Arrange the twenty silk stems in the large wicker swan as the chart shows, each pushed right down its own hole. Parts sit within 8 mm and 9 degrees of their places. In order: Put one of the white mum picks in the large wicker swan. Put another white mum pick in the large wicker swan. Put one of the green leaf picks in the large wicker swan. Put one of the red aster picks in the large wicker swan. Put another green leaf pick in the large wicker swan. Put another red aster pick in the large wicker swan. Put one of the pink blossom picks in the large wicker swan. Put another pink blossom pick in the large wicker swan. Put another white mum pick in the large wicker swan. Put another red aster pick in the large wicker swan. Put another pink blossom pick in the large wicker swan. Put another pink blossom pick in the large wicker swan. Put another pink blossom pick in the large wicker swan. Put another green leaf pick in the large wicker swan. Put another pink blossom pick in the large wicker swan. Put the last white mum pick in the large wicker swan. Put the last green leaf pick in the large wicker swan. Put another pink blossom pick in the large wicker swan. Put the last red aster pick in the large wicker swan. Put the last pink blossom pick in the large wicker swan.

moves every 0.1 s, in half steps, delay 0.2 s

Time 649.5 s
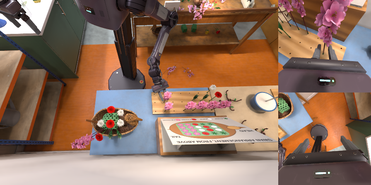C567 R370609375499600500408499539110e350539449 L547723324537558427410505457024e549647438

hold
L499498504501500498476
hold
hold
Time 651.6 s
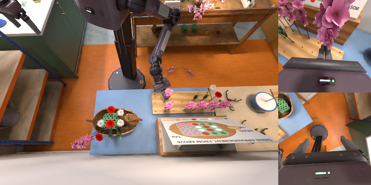C567 R370609375499600500408499539110e350539449 L547714322538558428410506457002e552644438

L403466479511522498500e506510464
L400460478511522498500e507512456
L400458478509522499500e502518452
L402454479507522498500e499520449
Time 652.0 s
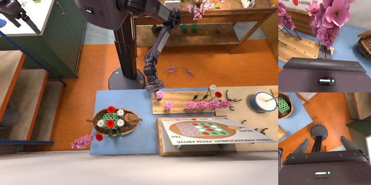C567 R370609375499600500408499539110e350539449 L531708318530563428405510470002e553646433

L403450481508522496500e496518444
L402450483506524496500e496516439
L401450487503526497500e494516437
L400448489501526496500e492514432
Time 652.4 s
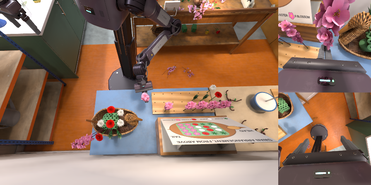C567 R370609375499600500408499539110e350539449 L509699313519567428402514487002e553650421

L401448491502528494500e485512427
L399452493502528494500e478512429
L396456496503530492500
L393462497503532491500
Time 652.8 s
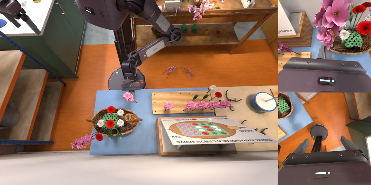C567 R370609375499600500408499539110e350539449 L487688310507568427402518506002e552652406

L392470499504532489500
L389480497506532487500
L390488494507532486500
L392500488510530484500
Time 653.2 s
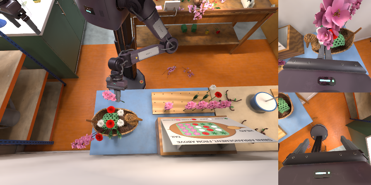C567 R370609375499600500408499539110e350539449 L465680308496570428407524529002e544655390

L395508479510528482500
L402518466513524481500
L411526457514520479500
L423532446516516478500
